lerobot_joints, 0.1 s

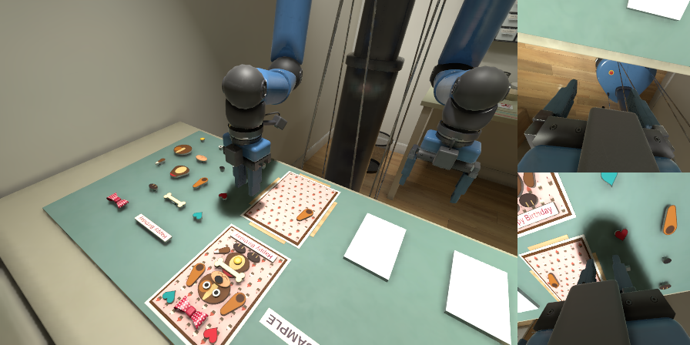R joints -9 7 100 0 -108 24, 470 -152 51, 0 0 -100, -26 -97 0, 33. L joints 0 -24 130 0 -106 -9, 283 217 54, 0 0 -100, -15 -99 0, 94. Torso joints 755. Base. Camera 866 81 423, -72 -37 -59, -47 89 1
{"right_j1.pos": -9.1, "right_j2.pos": 7.1, "right_j3.pos": 100.5, "right_j4.pos": 0.3, "right_j5.pos": -107.6, "right_j6.pos": 24.1, "right_grip.pos": 35, "left_j1.pos": 0.3, "left_j2.pos": -23.8, "left_j3.pos": 130.4, "left_j4.pos": 0.0, "left_j5.pos": -106.4, "left_j6.pos": -9.0, "left_grip.pos": 100, "t1.pos": 755.1, "forward.pos": 0.0, "left.pos": 0.0, "turn_left.pos": 0.0}

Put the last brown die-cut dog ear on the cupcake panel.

{"right_j1.pos": -1.2, "right_j2.pos": 6.9, "right_j3.pos": 100.7, "right_j4.pos": -0.3, "right_j5.pos": -107.8, "right_j6.pos": 13.0, "right_grip.pos": 35, "left_j1.pos": 0.2, "left_j2.pos": -23.8, "left_j3.pos": 130.4, "left_j4.pos": 0.0, "left_j5.pos": -106.4, "left_j6.pos": -8.9, "left_grip.pos": 100, "t1.pos": 755.2, "forward.pos": 0.0, "left.pos": 0.0, "turn_left.pos": 0.0}
